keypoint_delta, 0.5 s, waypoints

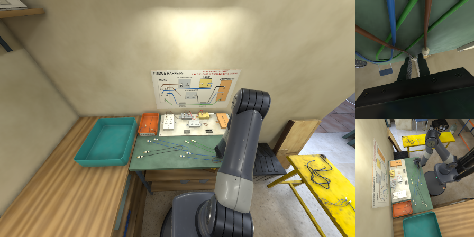R 415 713 395, 76 58 29, -35 0 94, 18. Base. Head 0 45. Camera 728, 0 71 71, 100 0 0

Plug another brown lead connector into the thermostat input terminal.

R500500500493501516506501482 B500500500 E499500
